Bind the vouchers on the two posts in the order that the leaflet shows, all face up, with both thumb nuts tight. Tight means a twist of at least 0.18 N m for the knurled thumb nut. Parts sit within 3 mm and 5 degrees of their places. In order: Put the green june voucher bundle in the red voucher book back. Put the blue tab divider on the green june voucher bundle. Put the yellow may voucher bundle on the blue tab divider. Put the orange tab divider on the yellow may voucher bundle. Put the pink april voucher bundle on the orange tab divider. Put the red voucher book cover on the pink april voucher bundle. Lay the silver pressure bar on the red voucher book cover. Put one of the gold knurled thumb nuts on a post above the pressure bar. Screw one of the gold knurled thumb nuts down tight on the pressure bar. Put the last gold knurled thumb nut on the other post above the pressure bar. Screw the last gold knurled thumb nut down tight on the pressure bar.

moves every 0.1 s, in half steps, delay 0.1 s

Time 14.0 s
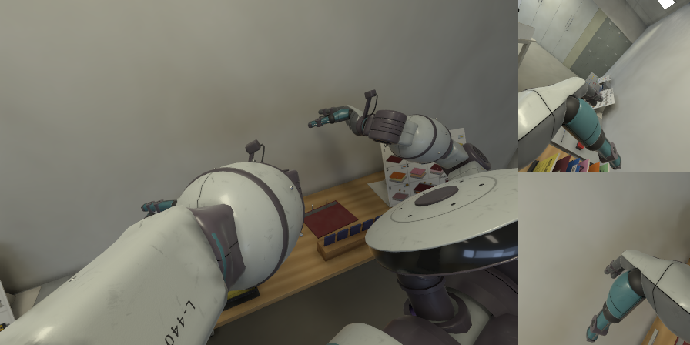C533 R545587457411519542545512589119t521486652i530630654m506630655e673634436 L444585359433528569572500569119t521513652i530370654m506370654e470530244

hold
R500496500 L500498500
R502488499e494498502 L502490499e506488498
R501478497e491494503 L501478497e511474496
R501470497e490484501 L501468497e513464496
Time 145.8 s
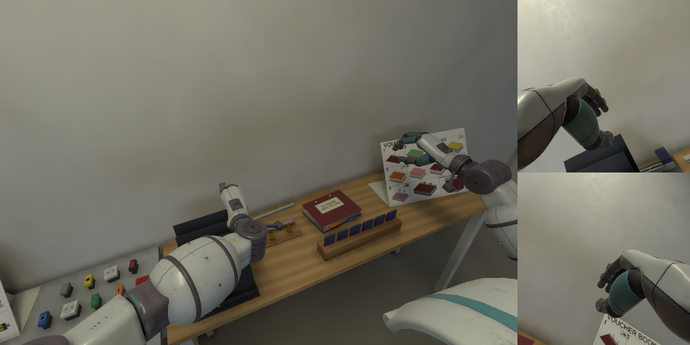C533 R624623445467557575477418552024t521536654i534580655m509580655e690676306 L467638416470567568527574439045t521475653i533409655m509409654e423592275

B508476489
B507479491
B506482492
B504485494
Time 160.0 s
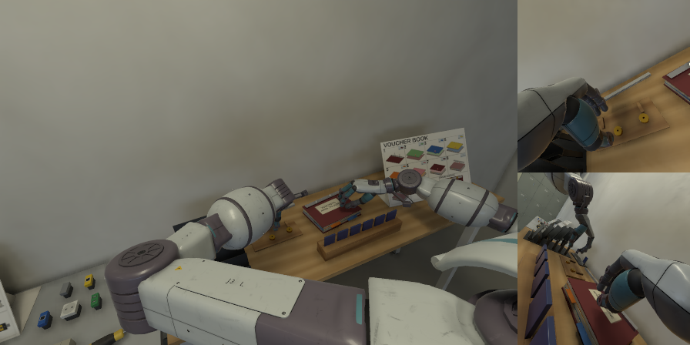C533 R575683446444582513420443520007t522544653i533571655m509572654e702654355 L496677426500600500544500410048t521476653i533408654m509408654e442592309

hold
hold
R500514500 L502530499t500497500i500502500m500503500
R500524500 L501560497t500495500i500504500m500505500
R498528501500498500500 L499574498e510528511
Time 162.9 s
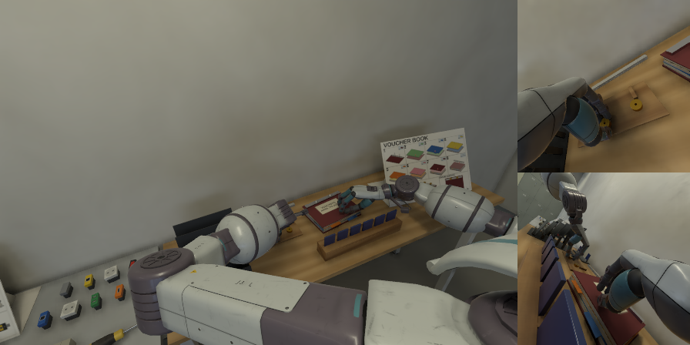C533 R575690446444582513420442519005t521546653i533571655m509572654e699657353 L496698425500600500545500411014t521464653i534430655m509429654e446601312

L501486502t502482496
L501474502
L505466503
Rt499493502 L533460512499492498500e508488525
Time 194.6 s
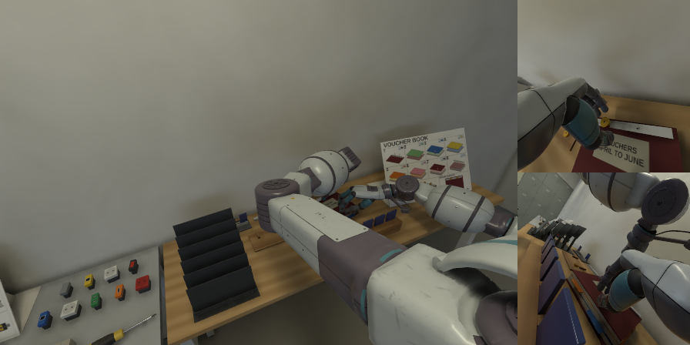C533 R575690447444582513420442519006t522546653i533571655m509572654e699657353 L550683467502600501595499468044t522475653i533410654m509410654e507606369

hold
L498500501499500503500
hold
L503504501
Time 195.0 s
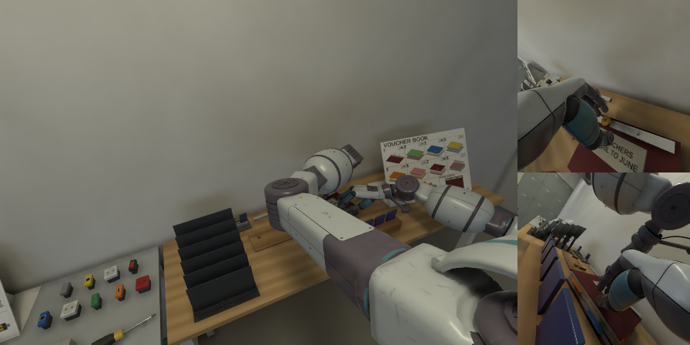C533 R575690447444582513420442519006t521545653i533571655m509572654e699657353 L550684467500600500596500473044t522475653i533410654m509410654e508606370

hold
hold
L499502503
L497504503
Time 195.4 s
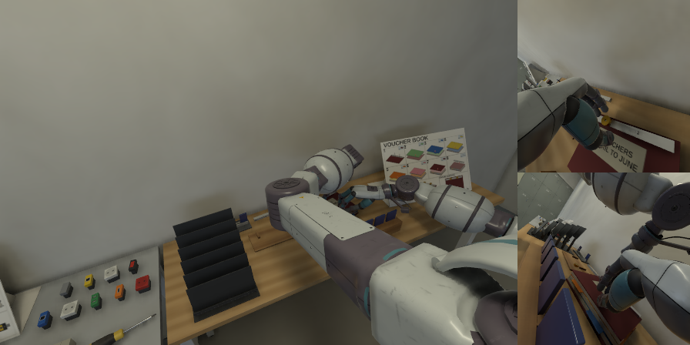C533 R575690447444582513420442519006t522546653i533571655m509572654e699657353 L550684467500600500596500473044t522475653i533410654m509410654e508607370

hold
Rt500486502
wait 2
L490504501t500498500i500502500m500503500
L483506499t500495500i500504500m500505500
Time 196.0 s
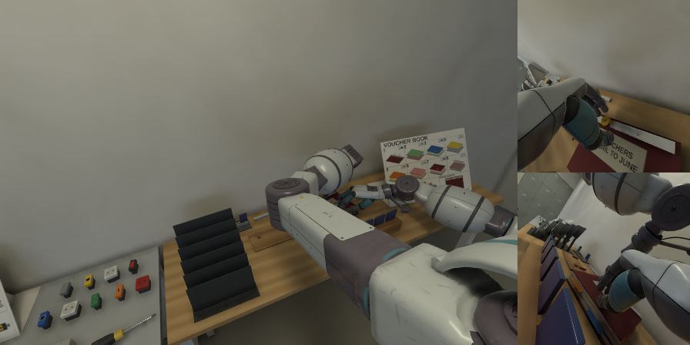C533 R575690447444582513420442519006t522545653i533571655m509572654e699657353 L550684467500600500596500473044t522475653i533410654m509410654e508607369

L485512501m500505500
Rt500487503 L494518502t499496500i500504500m500505500
L499520503t499496500i500504500m500505500
L501516502t500496500i500504500m500505500
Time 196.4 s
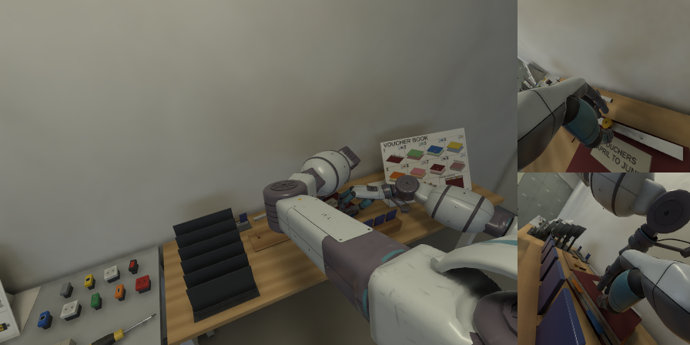C533 R575690447444582513420442519006t522545653i533571655m509572654e699657353 L548687467500600500596500473034t521470653i533415654m509416655e507608369

L500512500t500496500i500504500m500505500
L500508500t500496500i500504500m500505500
Lt500496500i500504500m500505500
Lt500496500i500504500m500501500
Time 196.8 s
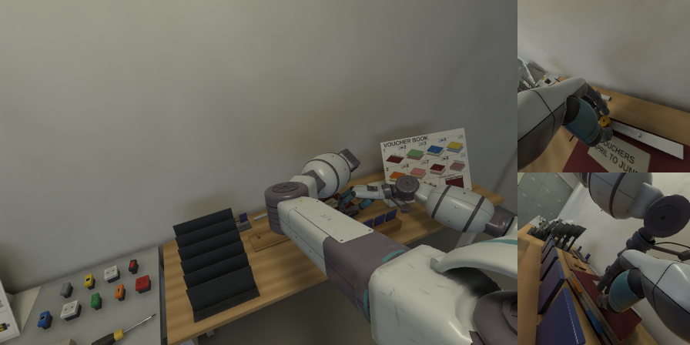C533 R575690447444582513420442519006t522545653i533571655m509572654e699657353 L548689467500600500596500473025t521466653i533419654m509421655e507609368

Rt500487503 L501504502t500496500i500504500
Lt500496500i500504500
Lt500499500i500501500m500501500
Lt501490497i499505498m499507498
Lt502479493i498510496m499512495
Lt503471489i498515495m499515493
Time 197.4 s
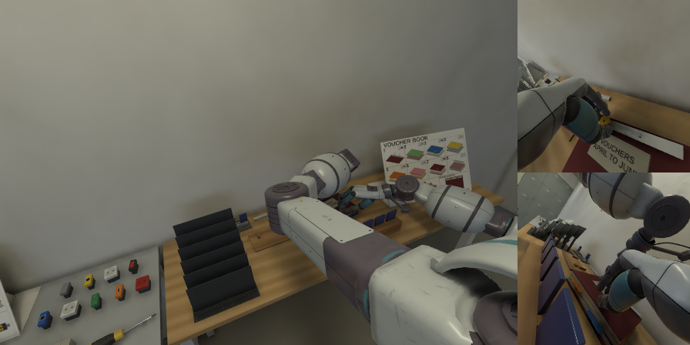C533 R575690447444582513420442519006t522545653i533571655m509572654e699657353 L548689467500600500596500473016t522460653i533423654m509423654e508609369

Rt500487503
Lm499514494
L499502503500506500500e494492500
L499502503500536500500e460484488
Rt500487503 L497502503499568498500
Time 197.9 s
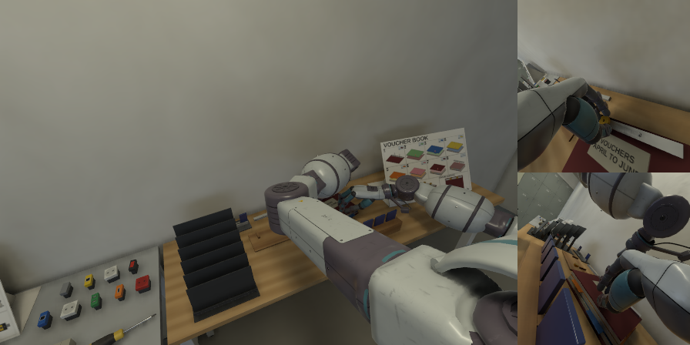C533 R575690447444582513420442519006t522545653i533571655m509572654e699657353 L548689467500600500595501468015t522459653i534423654m508424654e504607368

L494502502499582498500e415476465
L494502502499580498500
Rt500487503 L497502505499550498500
L499502504499518498500t496474490i497514495m500508497
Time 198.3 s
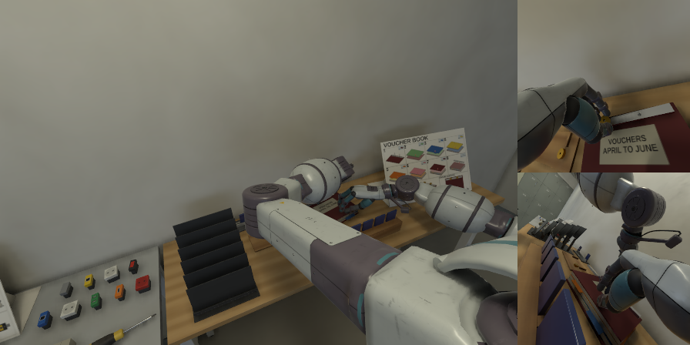C533 R575690446444582514420442519006t521545653i533571655m509572654e699657353 L547689466499600500563500423011t528458652i534424654m508429653e490604361

Rt500488503
Lt493474490i497515495m501507497
L499502504499508498500
L499502504499538498500e468486487
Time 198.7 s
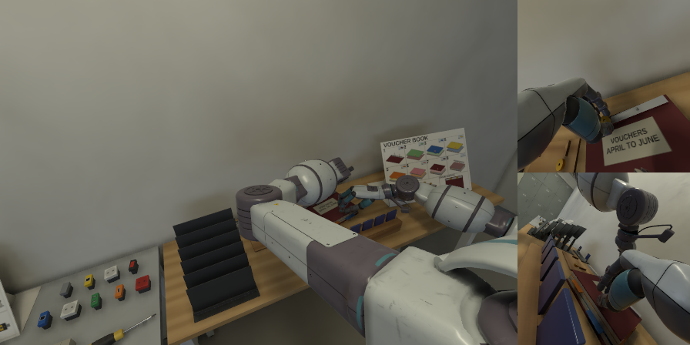C533 R575690446444582513420442519005t521546654i533571655m509572654e699657353 L547689466500600500561500420011t527458652i533424654m508429653e489603360

L499504504499568498500
L499504504499584498500t492474490e446476470
Rt500486502 L501504504499582498500
L501504504499552498500
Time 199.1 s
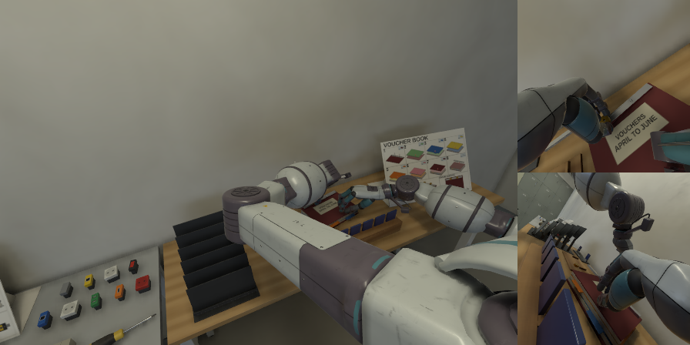C533 R575690446444582513420442519006t521546654i533571655m509572654e699657353 L547689466499600500515500401012t527458652i533423655m508428653e479598355

hold
Lt491474489i499518493m500506497
hold
L503504503499508498500
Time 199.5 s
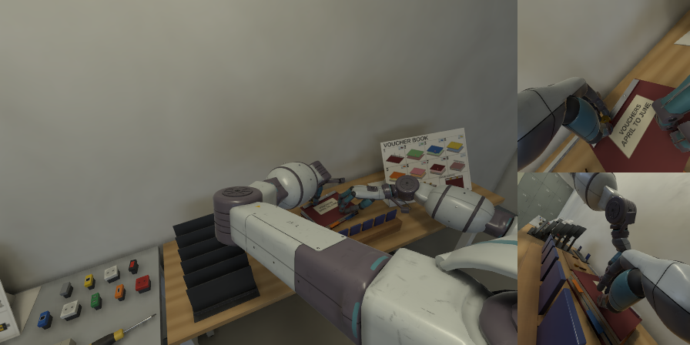C533 R575690446444582513420442519006t521546653i533571655m509572654e699657353 L547689466499600501501501400013t526459653i533422655m508429653e477598354

L505504503497530499500e495474504
Rt500486502 L505504503496552499500e494458508
L505504503495562497500t490474490i498518494m500505498
L506504500497560497500
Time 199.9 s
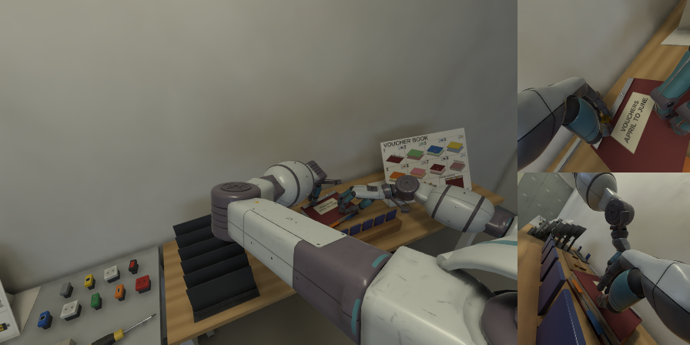C533 R575690446444582513420442519007t521545653i533571655m509572654e699657353 L546689467499600501478500402014t525459652i532419655m509430652e476592355

L510506499497554497500t504475491m499506497
L515506495495550497500e508504506
Rt499488503 L516504491495542497500e508512504
L519504487497524497500t509483494i500521494m500507497e504514501
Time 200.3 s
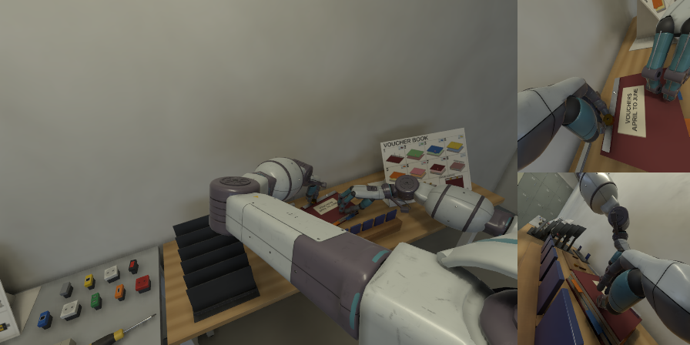C533 R575690447444582513420443519007t523544652i533571655m509572654e699657353 L545688468499600502448501414002t514448649i531419655m508432651e476591355

Le504510499
Rt498488503 L520506485495506497500t508482493i500522493m500507497
hold
Rt498489503
